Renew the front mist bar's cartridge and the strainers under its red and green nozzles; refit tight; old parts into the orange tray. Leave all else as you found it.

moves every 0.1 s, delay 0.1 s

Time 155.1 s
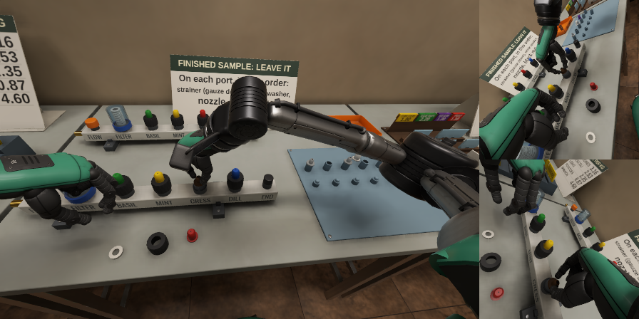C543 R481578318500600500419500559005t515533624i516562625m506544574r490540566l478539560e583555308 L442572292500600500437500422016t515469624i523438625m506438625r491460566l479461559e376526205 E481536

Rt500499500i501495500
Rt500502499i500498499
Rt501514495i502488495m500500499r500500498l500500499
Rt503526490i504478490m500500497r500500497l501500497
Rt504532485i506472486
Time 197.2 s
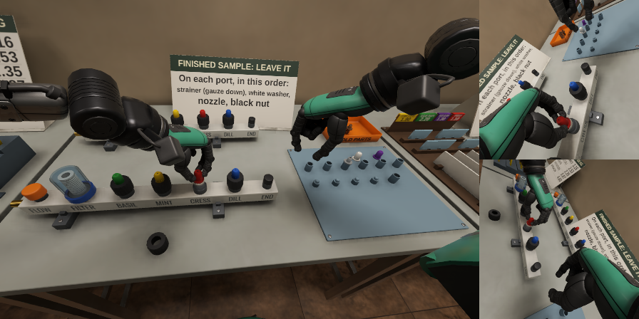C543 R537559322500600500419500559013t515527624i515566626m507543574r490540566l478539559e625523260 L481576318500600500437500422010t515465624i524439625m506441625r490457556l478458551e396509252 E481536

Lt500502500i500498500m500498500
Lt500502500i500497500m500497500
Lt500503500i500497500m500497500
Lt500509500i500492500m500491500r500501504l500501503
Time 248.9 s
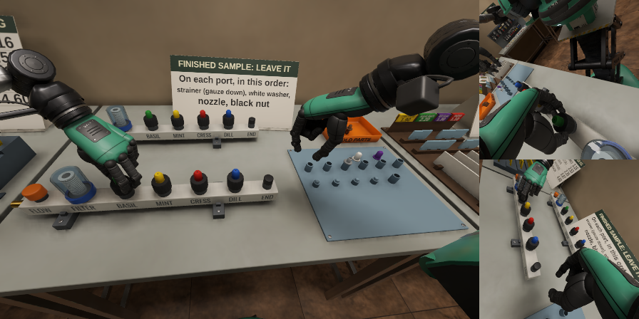C543 R537559322500600500419500559013t515527624i515566626m507543574r490540566l478539559e625523259 L441579314499600500405499532028t512475624i525431625m506432624r490459560l479460554e390523250 E481536

L501499498500448499500t509465486i497516495m499515494l500500498
Re500500500 L502498498500448499500t508468488i498515496m500514495r500499498l500499498e485491461
L502498498500451499500t507470490i498515496m500513496r499499498
L503498498500455499500t507471490i498514496m500512496l500499499
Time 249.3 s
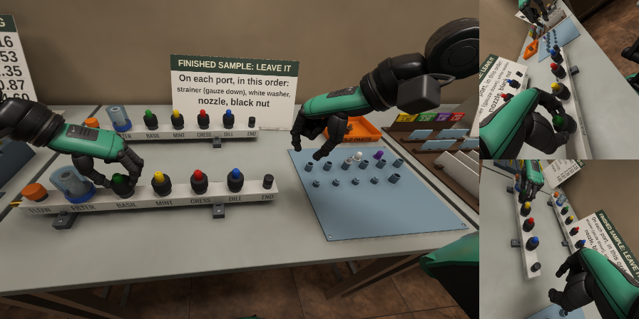C543 R537559322500600500419500559013t515527624i515566626m507543574r490540566l478539559e625523259 L441579313499600500410499457029t513475624i524431625m506432624r490459557l479459552e382520232 E481536

L504498498500458499500t507472491r499499499e499482481
L504498498500461499500t507473491i498513496m500511496r500499499
L504499497500463499500t507471490i497514496m500512495e501492494
L505499497499461500500t507469489i497515496m500513495e499504502
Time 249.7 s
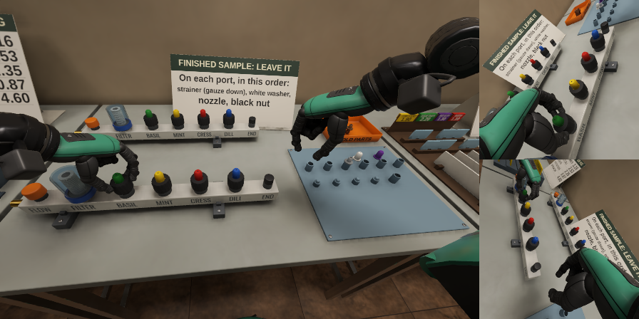C543 R537559322500600500419500559013t515527624i515566626m507543574r490540566l478539559e625523259 L440579313500600500451500413029t513475624i524431625m506432625r490458556l478458551e381513224 E481536

L504499497499458500500t509464486i497518495m500516494e499511510
L504499498500455500500t510462484i498520494m500518493e503506519
L504500498499451500500i498521493m500519492e513493532
L504500499499449501500t508464485m500518493e520486541
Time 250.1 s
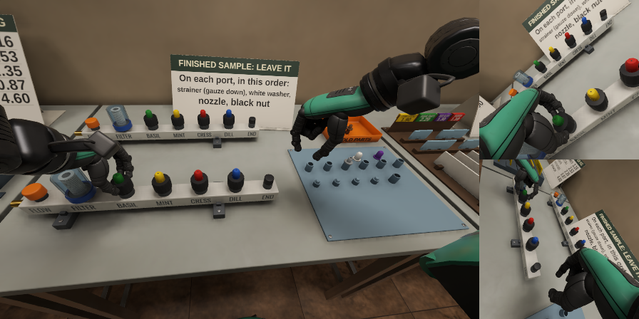C543 R537559322500600500419500559013t515527624i515566626m507543574r490540566l478539559e625523259 L440579313501600500513500401029t514474624i524430625m506431625r490457556l478458551e382516228 E481536

L503500499499448501500t507465486i497520494e527484545
L503500500499447501500t507466486i497519494m500517493
L502500500499447501500t507468487i497518494m500516494e534488543
L501499500499448500500t507469488m500515494e536490538
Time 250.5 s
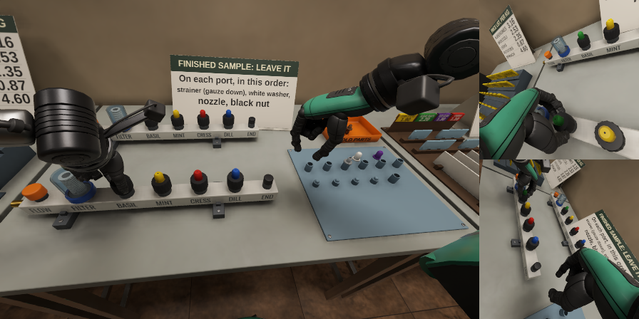C543 R537559322500600500419500559013t515527624i515566626m507543574r490540566l478539559e625523260 L441579313500600501579500438029t514474624i525430625m506431625r490457556l478458551e391511246 E481536

L501499500499447500500t507469489i497517495m499514495e532495532
L501499501499447501500t505469489e533492527
L500499501499447501500e536484521
L500499501500457500500e530483513
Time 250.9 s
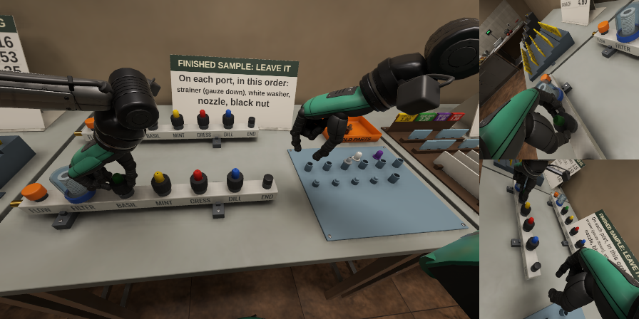C543 R537559322500600500419500559013t515527624i515566626m507543574r490540566l478539559e625523260 L441578313500600500599500511029t516475624i524430625m505432624r490457556l478458551e405507259 E481536

L500499501500476500500
L499499500
hold
hold
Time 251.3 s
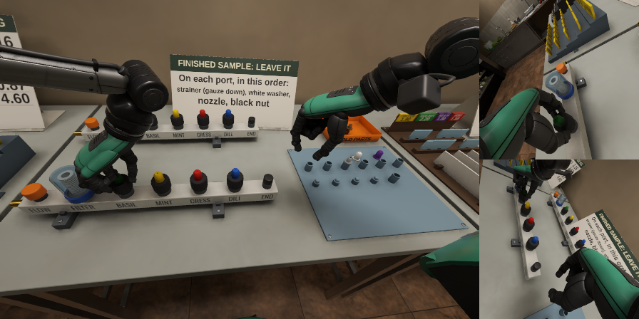C543 R537559322500600500419500559013t515527624i515566626m507543574r490540566l478539559e625523259 L441578313500600500592500540029t516475624i524430625m505433624r490457556l478458551e413503263 E481536

L499499500500501500500t503475492i498513497m501510497
L499499500500503500500t501490498i499505499m500504499
L499499500500508500500t500501500i500499500m499500500
L499499500501513500500t500501500i500499500m499499500
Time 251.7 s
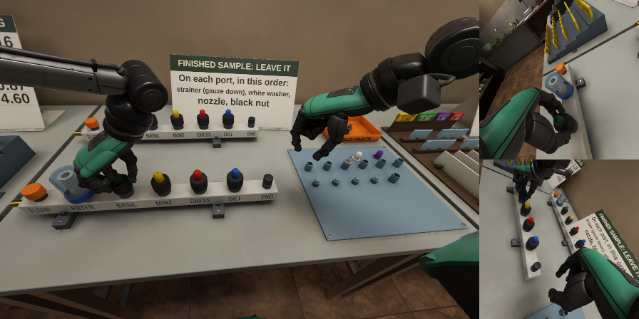C543 R537559322500600500419500559013t515527624i515566626m507543574r490540566l478539559e624523259 L441578313500600500593500537030t516476625i524430625m505432625r490457556l478458551e412503263 E481536

L500500500501522500500t500501500i500498500m500498500e495493492
L500500500500530500500t500501500i500498500m501497500
L500500500500540500500t499505500i500495500m501495500r500500501l500500501
L500499499500548500500t499507499i500494500m501492500r500500503e477492475
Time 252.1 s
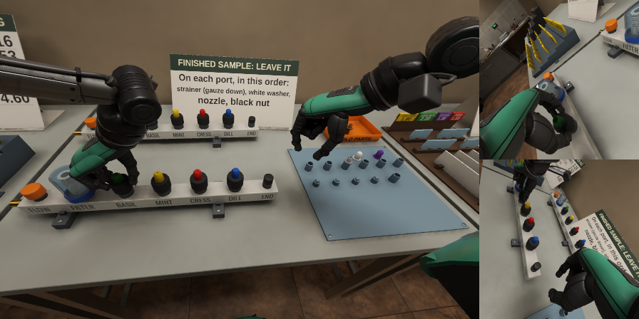C543 R537559322500600500419500559013t515527624i515566626m507543574r490540566l478539559e624523259 L441578313500600500600500501035t517479625i524427625m505429625r490457556l478458551e410500259 E481536

L501499498500552500500t499504499i500497500m501495500r500501504l501502505
L501499499501552499500t499501500r500502507l500501503e469502466
L501500499501552499500r500501504l501503504
L501500499501552499500r500499503l501502503e467512459
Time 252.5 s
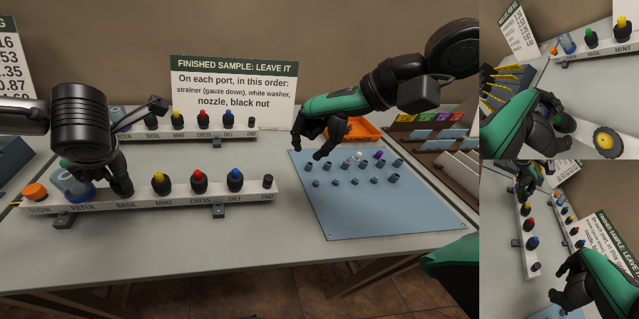C543 R537559322500600500419500559013t515527624i515566626m507543574r490540566l478539559e624523260 L441578313500600500573500431045t515484624i524423625m506423625r490459562l478460555e398499247 E481536

L501500499501552499500r500500502e467523459
L501499499501551499500l500500502
L499500500501548499500
L499499501501545499500r500500502
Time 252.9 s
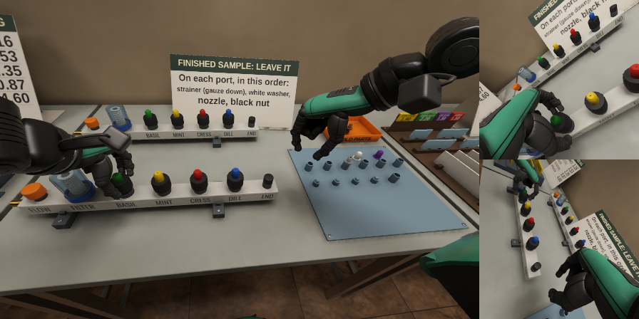C543 R537559322500600500419500559013t515527624i515566626m507543574r490540566l478539559e625523259 L441578313500600500505500400045t515483625i524423625m506423625r490459564l479462558e385507230 E481536

L499499501501542499500r500500502l500499501
L499499502502540499500r500501501e492521494
L499500502501540500500e492531503
L498501501500543500500e496538512
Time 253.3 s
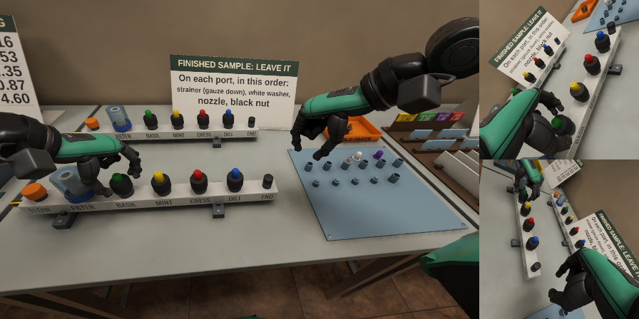C543 R537559322500600500419500559013t515527624i515566626m507543574r490540566l478539559e624523259 L441578313500600501445500416045t515483625i524423625m506423625r490460566l478461559e380516224 E481536

L498501500500546500500
L499500500500549500500
L500499501501551500500
L501500501501552500500
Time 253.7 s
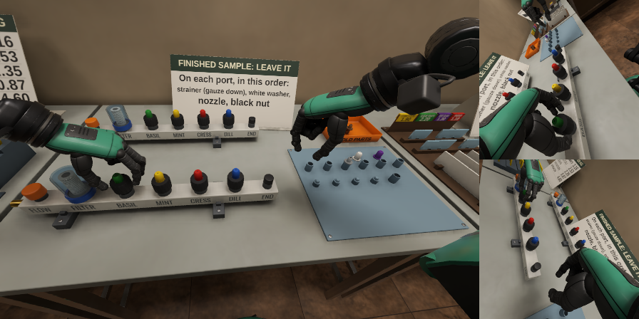C543 R537559322500600500419500559013t515527624i515566626m507543574r490540566l478539559e625523259 L441578313500600500404500471045t515483625i524424625m506423625r490460566l478461559e380527232 E481536

L500501500500552500500
L500501500500552501500e525501541
L500500500500552501500e529495541
L500500500500553501500e531492537
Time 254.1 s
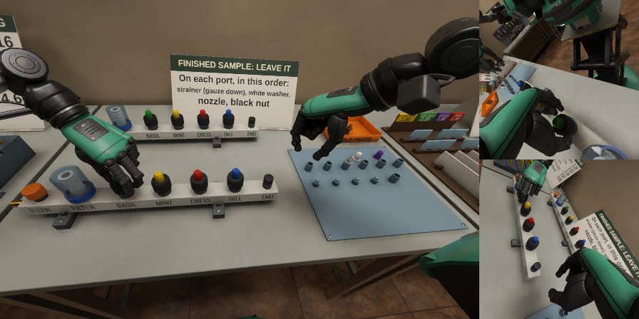C543 R537559322500600500419500559013t515527624i515566626m507543574r490540566l478539559e625523259 L441578313501600500411501547045t515483625i524424625m506423625r490460566l478461559e389531248 E481536

L500500500501553501500
L499499501501552502500e529491527
L499500500501551502500e528478521
L499500500500536502500e520478512
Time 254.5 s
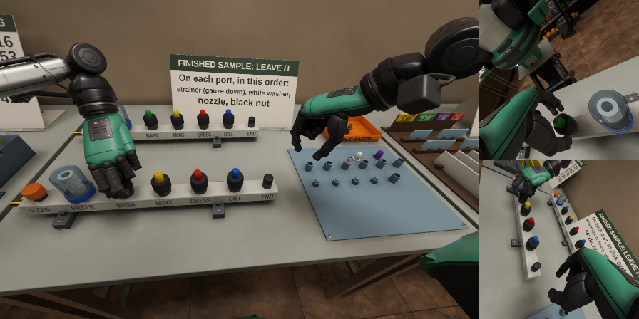C543 R537559322500600500419500559013t515527624i515566626m507543574r490540566l478539559e625523259 L441578313502600500469500595045t515483625i524424625m506423625r490460566l478461559e401528262 E481536

L499499500500516502500
hold
hold
hold
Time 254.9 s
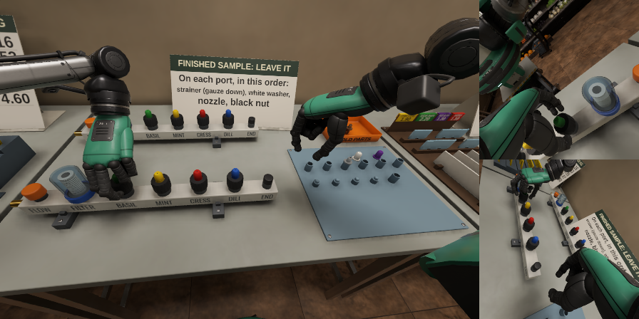C543 R537559322500600500419500559013t515527624i515566626m507543574r490540566l478539559e625523259 L441578313500600500492500600045t515483625i524424625m506423625r490460566l478461559e406522266 E481536

hold
L500499500500498500500t500498500i500502500m500501500
L500500500500496500500t500492500i500507500m500507500
L500500500500492500500t500492500i500508500m500508500
L500500500500487500500t500488498i499505499m500505499r500500499l500500499
